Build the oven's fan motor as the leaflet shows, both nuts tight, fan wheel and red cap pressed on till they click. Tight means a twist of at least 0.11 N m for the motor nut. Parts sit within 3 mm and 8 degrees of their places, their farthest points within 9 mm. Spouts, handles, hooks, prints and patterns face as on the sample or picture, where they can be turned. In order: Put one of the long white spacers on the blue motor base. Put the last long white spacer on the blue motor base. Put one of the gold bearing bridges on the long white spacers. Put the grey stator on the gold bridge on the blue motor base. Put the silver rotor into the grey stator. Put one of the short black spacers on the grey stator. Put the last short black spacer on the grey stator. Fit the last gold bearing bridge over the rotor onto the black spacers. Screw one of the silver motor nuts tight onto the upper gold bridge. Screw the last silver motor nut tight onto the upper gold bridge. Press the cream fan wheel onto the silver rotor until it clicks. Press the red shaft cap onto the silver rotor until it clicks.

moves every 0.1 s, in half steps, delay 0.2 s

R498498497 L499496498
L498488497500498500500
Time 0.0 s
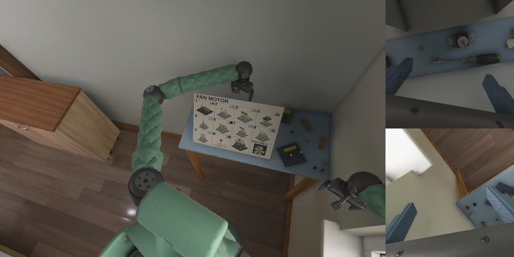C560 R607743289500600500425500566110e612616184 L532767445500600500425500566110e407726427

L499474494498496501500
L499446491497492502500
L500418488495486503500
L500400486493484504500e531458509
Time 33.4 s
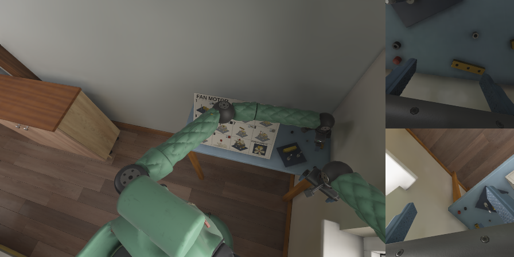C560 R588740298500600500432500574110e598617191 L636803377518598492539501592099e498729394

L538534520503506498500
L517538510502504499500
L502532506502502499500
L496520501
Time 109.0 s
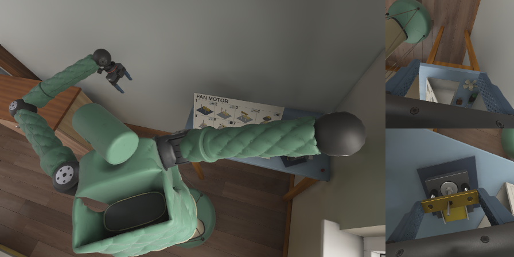C560 R601799362500600500403500475083e570634309 L363731456519598493536500593090e242697402

hold
R499498496
R500500497
hold
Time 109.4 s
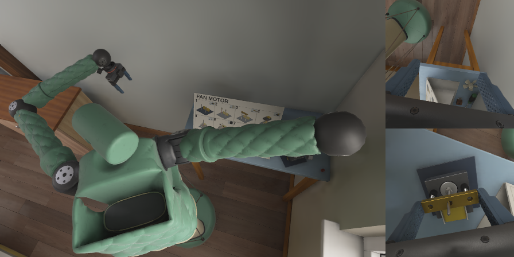C560 R601799362500600500403500475083e570634309 L363731456519598493536500593090e242697402

hold
R497500497
hold
R496500495
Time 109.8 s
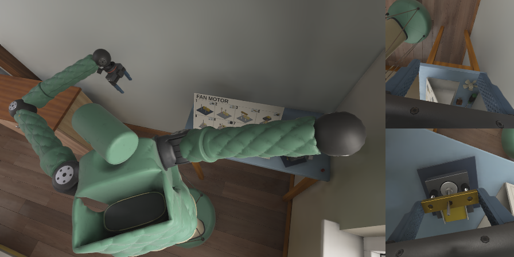C560 R601799362500600500403500475083e570634309 L363731456519598493536500593090e242697402

hold
R499500496
R503500497
R502500499
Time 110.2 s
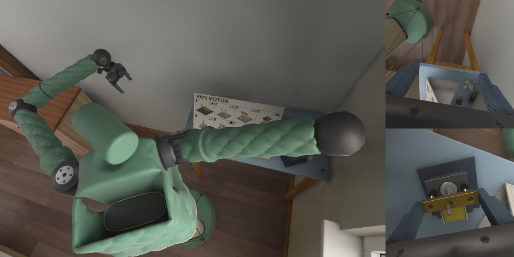C560 R601799362500600500403500475083e570634309 L363731456519598493536500593090e242697402

hold
R497500500
hold
R496500498
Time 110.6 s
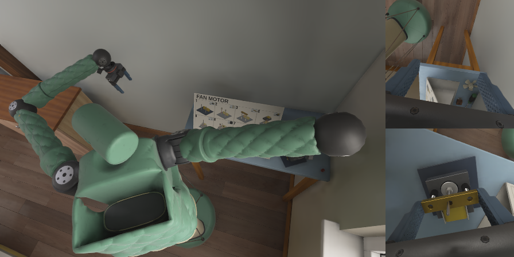C560 R602799362500600500403500475083e570634308 L363731456519598493536500593090e242697402

R495500497
hold
R496500495
hold
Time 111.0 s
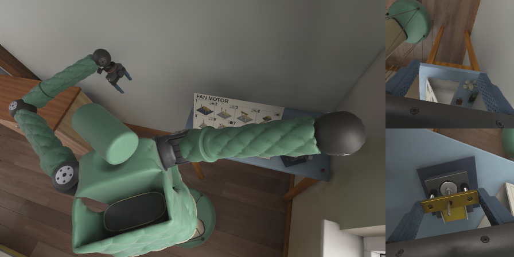C560 R601799362500600500403500475083e570634309 L363731456519598493536500593090e242697402

R498500494
hold
R500500494
hold
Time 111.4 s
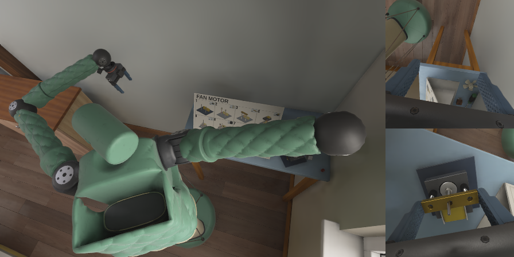C560 R601799362500600500403500475083e570634309 L363731456519598493536500593090e242697402

R500500497
hold
R497500500
R497504500
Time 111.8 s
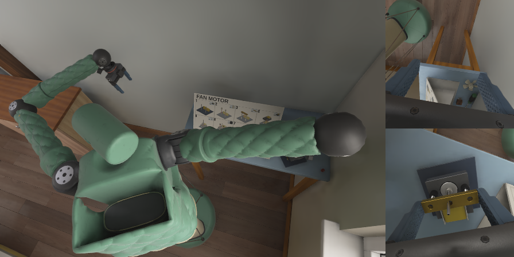C560 R601799362500600500403500475083e570634308 L363731456519598493536500593090e242697402

R497508497
R497512497
R499496498
hold
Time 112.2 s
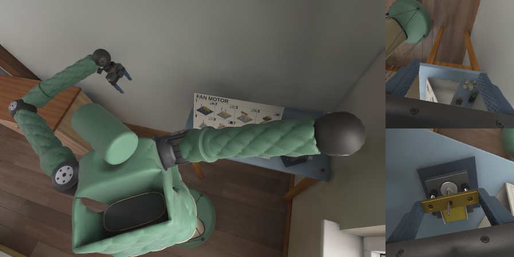C560 R601799362500600500403500475083e570634309 L363731456519598493536500593090e242697402

R500498497
hold
hold
hold
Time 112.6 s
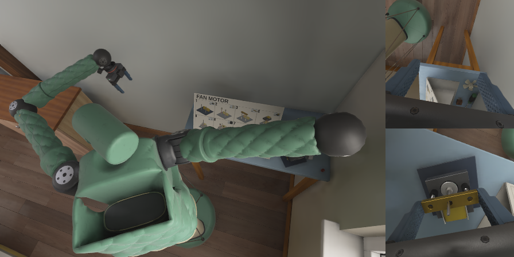C560 R602799362500600500403500475083e570634308 L363731456519598493536500593090e242697402

hold
hold
hold
R500498497
R500500497
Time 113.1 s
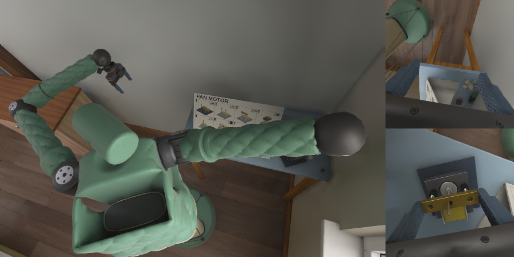C560 R601799362500600500403500475083e570634309 L363731456519598493536500593090e242697402

R497500497
hold
hold
R497500497
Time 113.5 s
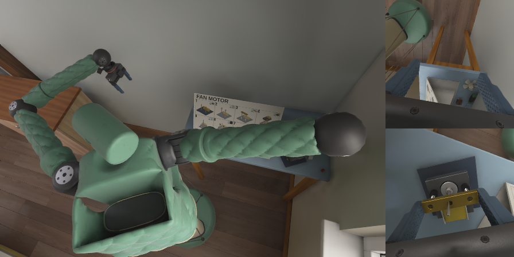C560 R601799362500600500403500475083e570634308 L363731456519598493536500593090e242697402

hold
R499500496
hold
R500500497
R502500499
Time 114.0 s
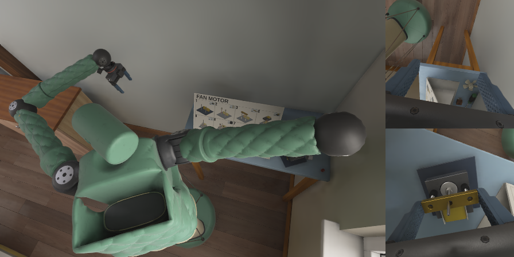C560 R601799362500600500403500475083e570634308 L363731456519598493536500593090e242697402

R500500500
R497500500
hold
R496500498
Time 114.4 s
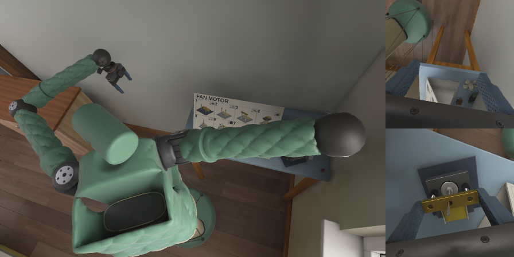C560 R602799362500600500403500475083e570634308 L363731456519598493536500593090e242697402

R495500497
hold
R496500495
hold
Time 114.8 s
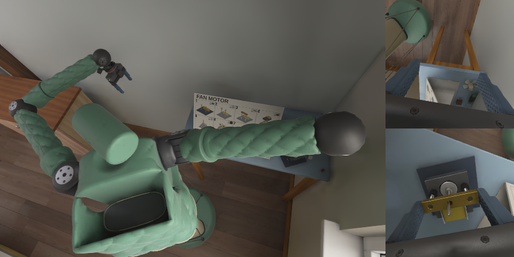C560 R601799362500600500403500475083e570634309 L363731456519598493536500593090e242697402

R498500494
hold
R500500494
hold
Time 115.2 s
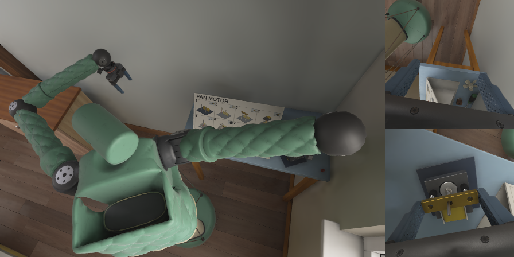C560 R601799362500600500403500475083e570634309 L363731456519598493536500593090e242697402

R500500497
R499500498
R497502500
R497506500
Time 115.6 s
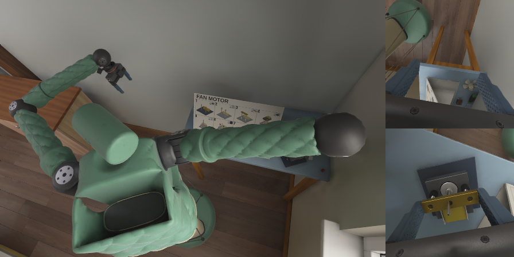C560 R601799362500600500403500475083e570634308 L363731456519598493536500593090e242697402

R497510497
R499496498
hold
R500498497
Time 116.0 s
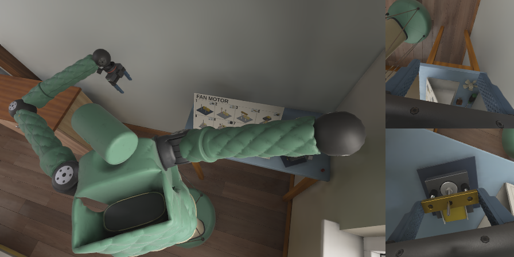C560 R601799362500600500403500475083e570634309 L363731456519598493536500593090e242697402

hold
hold
hold
hold
